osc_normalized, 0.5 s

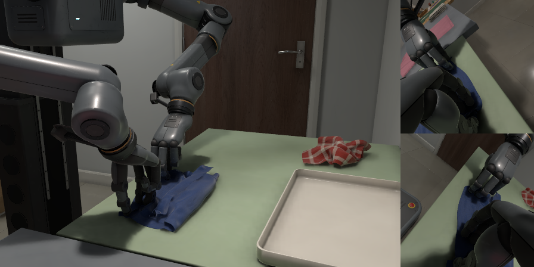R 378 -261 17, 1 -1 -100, 8 100 -1, 34, tips 17 21 124, 26 72 124, 6 72 124, -13 41 67. L 357 -88 16, 0 1 -100, -5 100 1, 18, tips 18 -32 122, 25 -67 123, 6 -66 123, -13 -40 63. Base. Camera 740 -838 333, -35 90 -26, 93 37 0

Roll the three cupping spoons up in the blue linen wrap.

[0.001, 0.000, -0.007, -0.023, 0.005, 0.000, 0.29, 0.000, 0.000, 0.000, 0.000, 0.000, 0.000, 0.000, 0.000, 0.000, 0.000, 0.000, 0.000, -0.001, 0.000, -0.030, -0.005, -0.001, 0.000, 0.56, -0.004, 0.024, 0.006, -0.002, -0.002, 0.007, 0.000, -0.006, 0.007, -0.001, -0.006, -0.004, 0.000, 0.000, 0.000]
